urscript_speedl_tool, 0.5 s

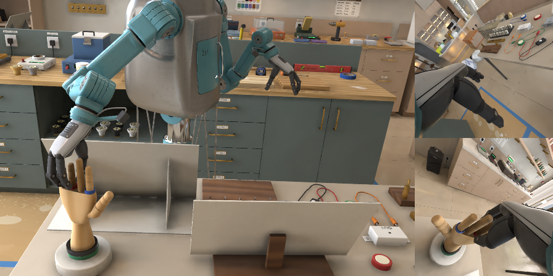R -292 454 775, 2 100 0, -59 1 -81, 20, tips 14 27 125, 25 62 126, 6 64 126. L 319 409 1488, 0 100 0, -92 0 38, 96, tips 15 12 123, 21 -106 124, 4 -106 125. Base. Camera 686, 2 39 92, 100 -5 0

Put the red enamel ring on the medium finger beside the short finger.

speedl(in_tool([-0.011, 0.027, -0.155, 0.00, 0.00, 0.00]), a=5) # right
rq_move(157) # right
set_thumb([0.002, -0.011, 0.000]) # right
set_index([-0.002, 0.021, 0.000]) # right
set_middle([0.000, 0.015, 0.000]) # right
speedl(in_tool([0.000, 0.000, 0.000, 0.00, 0.00, 0.00]), a=5) # left
rq_move(0) # left
set_thumb([0.000, 0.000, 0.000]) # left
set_index([0.000, 0.000, 0.000]) # left
set_middle([0.000, 0.000, 0.000]) # left
set_base([0.000, 0.000, 0.000])
